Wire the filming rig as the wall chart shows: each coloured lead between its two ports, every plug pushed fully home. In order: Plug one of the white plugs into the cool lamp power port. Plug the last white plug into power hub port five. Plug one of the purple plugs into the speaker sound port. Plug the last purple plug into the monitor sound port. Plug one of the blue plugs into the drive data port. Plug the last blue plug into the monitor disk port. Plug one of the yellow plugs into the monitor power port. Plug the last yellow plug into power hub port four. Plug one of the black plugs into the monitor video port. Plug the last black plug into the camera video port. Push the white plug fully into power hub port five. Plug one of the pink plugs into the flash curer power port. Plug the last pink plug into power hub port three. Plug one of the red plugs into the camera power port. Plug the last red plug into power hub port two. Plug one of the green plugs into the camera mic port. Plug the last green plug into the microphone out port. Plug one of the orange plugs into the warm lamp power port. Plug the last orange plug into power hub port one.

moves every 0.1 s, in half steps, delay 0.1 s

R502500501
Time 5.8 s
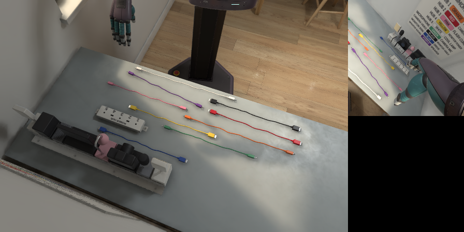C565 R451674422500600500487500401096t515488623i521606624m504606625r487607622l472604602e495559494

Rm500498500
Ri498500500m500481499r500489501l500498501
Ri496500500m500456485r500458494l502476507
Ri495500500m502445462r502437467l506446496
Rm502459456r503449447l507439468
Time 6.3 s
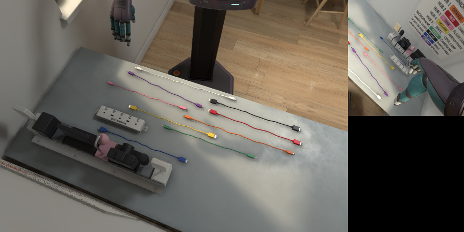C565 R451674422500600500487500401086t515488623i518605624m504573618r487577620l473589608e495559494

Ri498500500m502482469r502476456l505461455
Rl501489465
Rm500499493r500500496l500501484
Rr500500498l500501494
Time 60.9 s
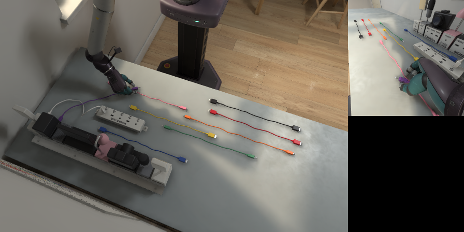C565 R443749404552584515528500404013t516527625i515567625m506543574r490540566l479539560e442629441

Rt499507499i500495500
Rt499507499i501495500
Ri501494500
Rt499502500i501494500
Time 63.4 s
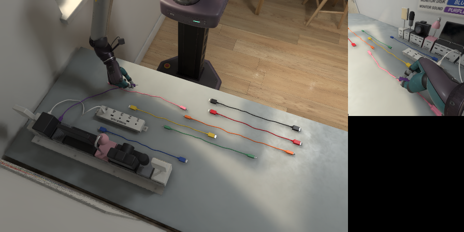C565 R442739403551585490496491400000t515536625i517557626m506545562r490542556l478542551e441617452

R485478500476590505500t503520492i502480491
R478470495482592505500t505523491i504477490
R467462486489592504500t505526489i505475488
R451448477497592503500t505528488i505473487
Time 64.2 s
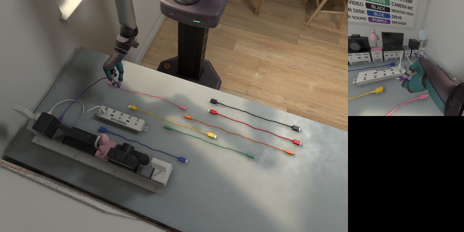C565 R427725396508583444413478455000t515536624i516557626m506545562r490543555l478542551e447605459

R417456420503578484500
R422486408501570483500
R427510397499562482500
R430524389496556483500e540562393
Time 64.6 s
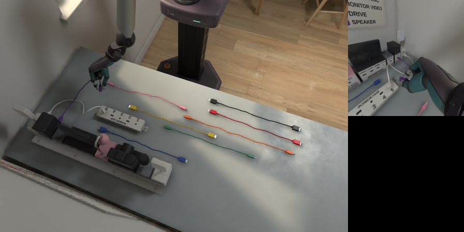C565 R412718385490584447401487498000t515536624i516557626m506545562r490543555l478542551e462599447

R431530387496550485500e507578414
R440540398495542487500e480586435
R451550418496532489500e469590450
R465558439499520493500e473586458
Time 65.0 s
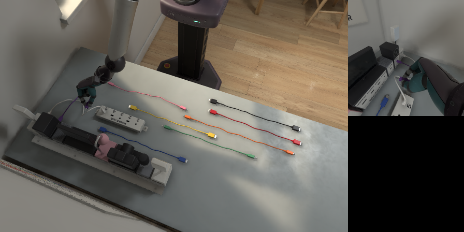C565 R400723367482585450404497528000t515536624i516557626m506545562r490543555l478542551e465611432

R478560456t504529487
R486556468
R491550476t503525490i505476489
R494538484t502516495i503484494
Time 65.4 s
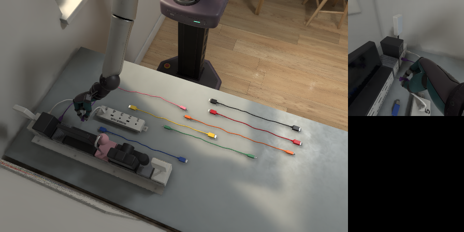C565 R395733358481585451407500536000t514536624i516557626m506545562r490543555l478542551e461624425

R496528489t502514496i502486495
R498516495t502515495
hold
hold
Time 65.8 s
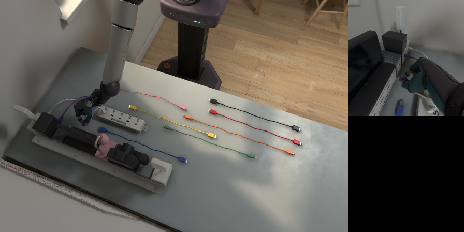C565 R394739355481585451407500536000t514535625i516557626m506545562r490543555l478542551e459630423

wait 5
R499498502
hold
hold
hold
hold
R501500498497506501500
R502500496495512502500
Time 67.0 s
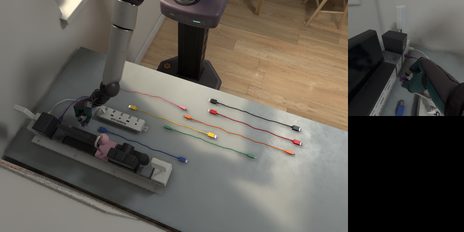C565 R394739355481585451407500536000t514536625i516557626m506545562r490543555l478542551e459630423

R501500492495512502500
R499498493
R497496492497504501500
R498498495
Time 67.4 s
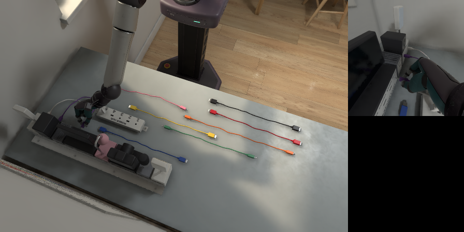C565 R393739354477584450409500542000t514536625i516557626m506545562r490543555l478542551e460632422

hold
hold
R500498500
hold
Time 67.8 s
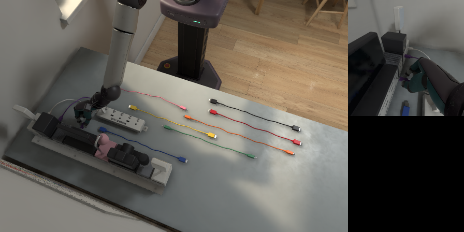C565 R393739353476583450409500542000t514536625i516557626m506545562r490543555l478542551e460632422

hold
hold
R503498499500508500500
R505498493500518500500
R506498487500526500500
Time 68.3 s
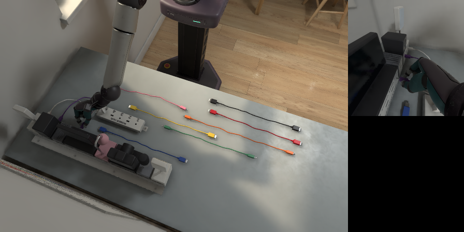C565 R393739353476583450410500543000t513536625i516557626m506545562r490543555l478542551e460633422

R505498485500528500500t503517495i503483494
R503498484500520500500t504519493i503481492
R500500485500512500500t505522492i504477490
R498498484t505524491i505474489
